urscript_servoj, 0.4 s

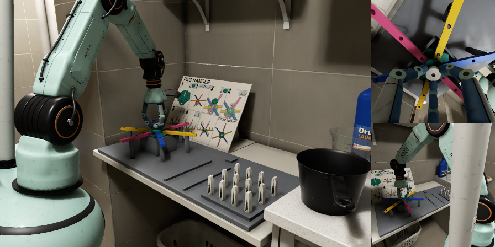R joints -24 23 101 -7 48 -167, 442 190 127, 2 -3 -100, -96 -27 -1, 27, tips 0 -21 146, 18 10 146, -19 11 145. Torso joints 257. Base. Camera -288 -783 479, 65 71 -28, 73 -68 -2
servoj([-0.4135, 0.4014, 1.7658, -0.1259, 0.8321, -2.9219])
rq_move(207)
set_thumb([0.000, -0.021, 0.146])
set_index([0.018, 0.010, 0.146])
set_middle([-0.019, 0.011, 0.145])
set_torso([0.257])
set_base([0.000, 0.000, 0.0000])

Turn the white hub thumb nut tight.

servoj([-0.4135, 0.4065, 1.7552, -0.1241, 0.8481, -2.5870])
rq_move(233)
set_thumb([0.000, -0.019, 0.145])
set_index([0.015, 0.009, 0.145])
set_middle([-0.016, 0.009, 0.144])
